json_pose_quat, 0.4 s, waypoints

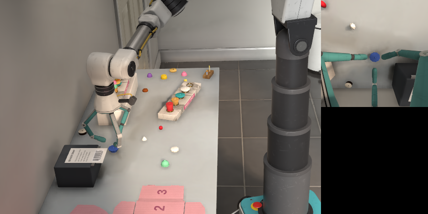R 588 -19 15, -1 0 -100, 70 71 -1, 43, tips 0 -28 168, 24 14 167, -24 14 167. Base. Camera 589 1445 964, -10 -87 -49, -99 15 -8
{"arm": {"position": [0.588, -0.019, 0.015], "rotation": [0.002, -0.380, -0.925, 0.003], "gripper": 0.043, "thumb": [0.000, -0.028, 0.168], "index": [0.024, 0.014, 0.167], "middle": [-0.024, 0.014, 0.167]}, "base": [0.000, 0.000, 0.000]}

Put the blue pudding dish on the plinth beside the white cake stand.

{"arm": {"position": [0.588, -0.018, -0.009], "rotation": [0.000, -0.379, -0.925, 0.001], "thumb": [0.000, -0.027, 0.168], "index": [0.023, 0.014, 0.167], "middle": [-0.023, 0.013, 0.167]}}
